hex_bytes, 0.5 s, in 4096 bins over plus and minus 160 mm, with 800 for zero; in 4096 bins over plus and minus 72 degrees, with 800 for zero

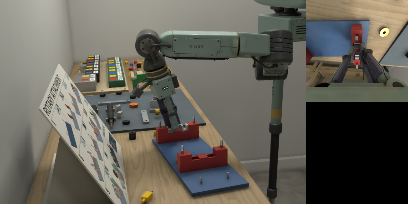R 39 414 1169, 25 97 6, -25 0 97, 13. Base. Camera 483, -1 29 96, 100 5 0

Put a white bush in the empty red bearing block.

7FA7FF7EB800800800C28800800800
